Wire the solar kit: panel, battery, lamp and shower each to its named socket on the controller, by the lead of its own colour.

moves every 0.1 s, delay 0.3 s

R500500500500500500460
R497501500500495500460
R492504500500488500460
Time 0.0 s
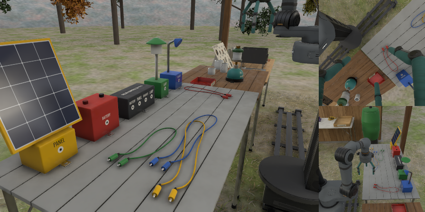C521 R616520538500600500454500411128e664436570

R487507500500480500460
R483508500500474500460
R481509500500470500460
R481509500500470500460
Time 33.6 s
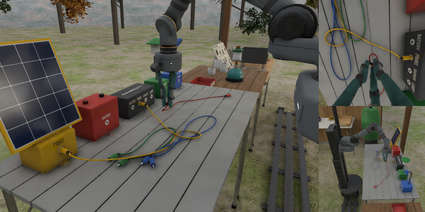C521 R506583459500600500406500467016e539466435

R486504503
R496501502
hold
R501500500500500500500
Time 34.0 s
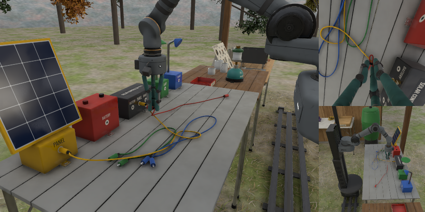C521 R495585456500600499415500447016e532472433

hold
R500500500
hold
hold
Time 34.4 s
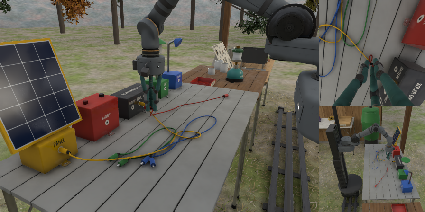C521 R495585457500600500415500447016e532472434

hold
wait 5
R491504505501498500500
R482507509501496500500
R481506509
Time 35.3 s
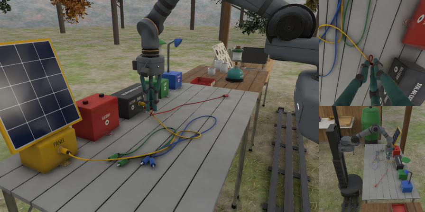C521 R494585457500600500416500446016e532472434

R485504507
R488501506501499500500
R489500506
R490500505
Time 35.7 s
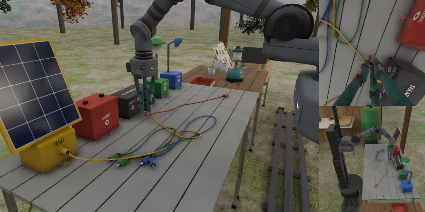C521 R487587460500600500417500444016e527479434

R492500505500500501500
R493500504
R492500504
R492500504
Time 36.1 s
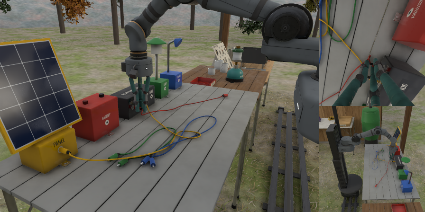C521 R484587462501600500418501443016e525483435

hold
hold
hold
R488501506
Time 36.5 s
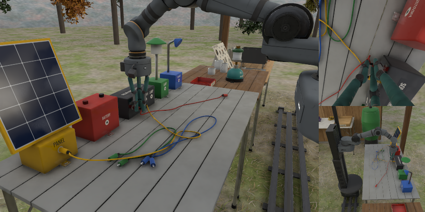C521 R483587463501600500418501443016e524485435

R484501508
R486501507
hold
hold
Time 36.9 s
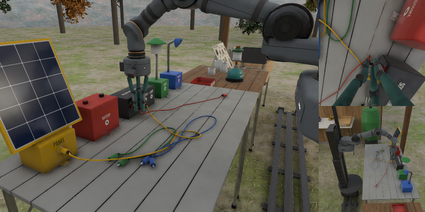C521 R482587463503600499417501444016e523487435

R489500506
R495500503
R501500500
R503500499
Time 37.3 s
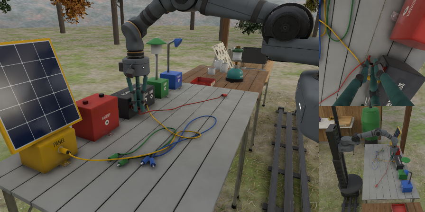C521 R482587463502600499417501444016e523487435

hold
hold
R502500499499500499511
hold
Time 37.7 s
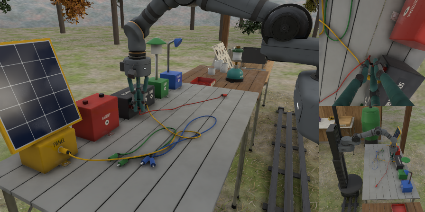C521 R482587463499600501418500443016e525483435

hold
hold
R502499499
R509491495
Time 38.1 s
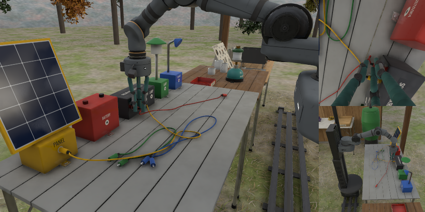C521 R482587463500600500418500443027e525484435

R517484493500502500500
R529488499500513500500e522477503
R539495507500524500500
R541499515500531500500
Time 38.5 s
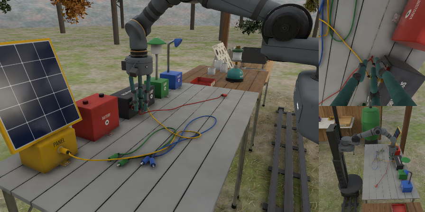C521 R488583461500600500416500446027e528478434

R538500519499535500513
R536501520499536499500
R536500520500536499500
R537500521500536499500
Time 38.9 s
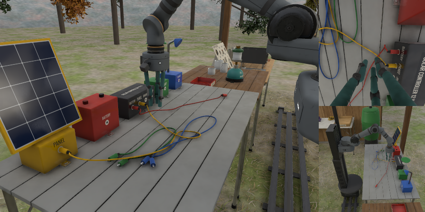C521 R503582467500600500401500485028e539470439

R536500521500535500500
R536500521500535500500
R536500520500535499500
R536500520500536499500
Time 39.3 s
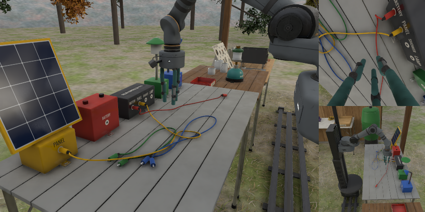C521 R519582476500600500408500539040e548467446

R536500521500536500500
R536500521500535500500
R536500520500535499500
R535500520500535499500
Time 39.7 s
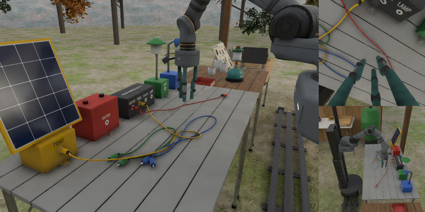C521 R535582485500600500442500581040e558466452

R535500521500535500500
R536500521500535500500
R537500521500535499500
R535500521501535499500
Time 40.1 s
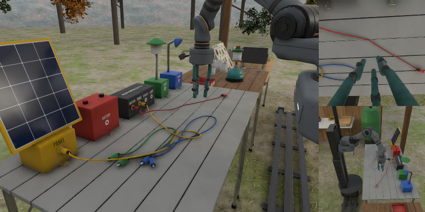C521 R553582496499600499499501600040e568466458

R535500520501536499500
R535500520500535500500
R536500521500535500500
R537500521500535499500
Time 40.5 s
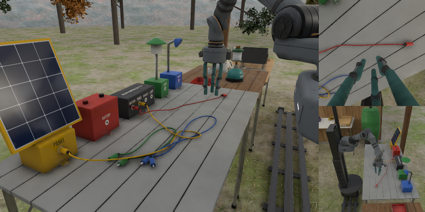C521 R568582505500600499551501586040e577468463

R535500520500534499500
R528500517501529500500
R521500512501521500500
R512500506500511499500
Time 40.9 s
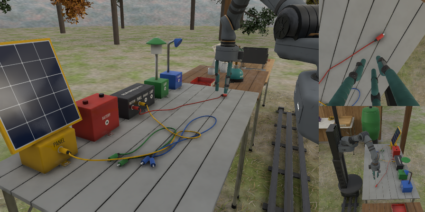C521 R584582514499600499587501549040e587472468

R504500502500504499500
Re503498501
hold
hold
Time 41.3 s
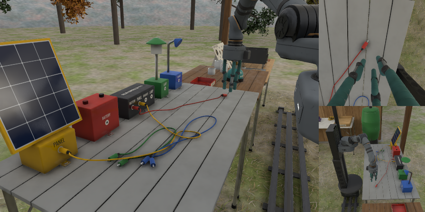C521 R588582516500600499594501535040e591474469

hold
hold
hold
B499495500
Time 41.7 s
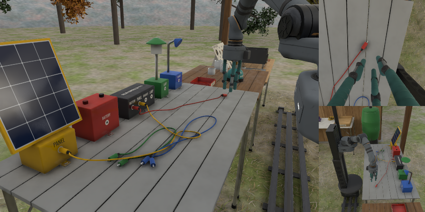C521 R588582516500600500594500535040e592473469

B499483500
B500471500
B500466500
B499471500
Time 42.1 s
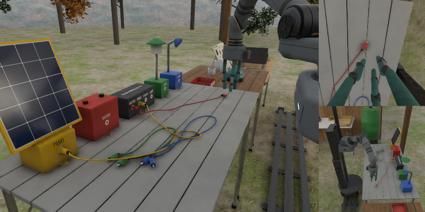C521 R589582518500600500594500535040e593473472

B499486500
hold
hold
R498500500
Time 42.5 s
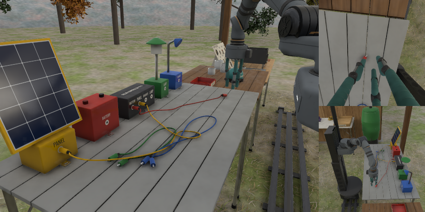C521 R596583530500600499594501535040e599474482

hold
hold
hold
hold
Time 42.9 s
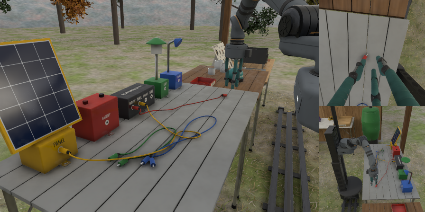C521 R595583529500600500594500535040e598474482

hold
hold
R498500501500490500500
R496500502500479500500
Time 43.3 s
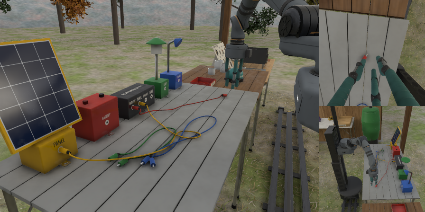C521 R595582529500600500594500535040e598474482

R494500504500471500500
R494500505500468500500
R494500503500471500500
R496500503500478501500
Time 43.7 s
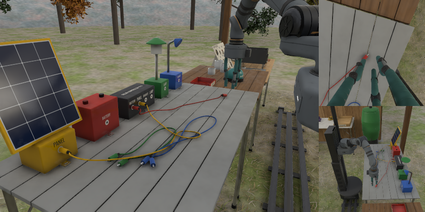C521 R593582530500600500577500564040e598474482

R498500502500488501500
hold
hold
hold
